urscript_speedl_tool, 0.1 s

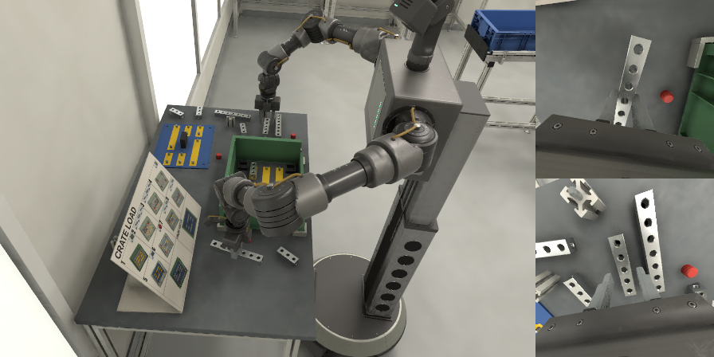R 45 1042 1494, 0 100 0, 100 0 -9, 41. L -50 1034 755, 0 100 0, 33 0 94, 25. Base. Camera 1096, 3 68 73, 100 -5 0

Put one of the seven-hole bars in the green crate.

speedl(in_tool([0.000, 0.000, 0.000, 0.00, 0.00, 0.00]), a=5) # right
rq_move(159) # right
speedl(in_tool([0.001, 0.013, -0.019, 0.00, 0.00, 0.04]), a=5) # left
rq_move(255) # left
set_base([0.000, 0.000, 0.00])
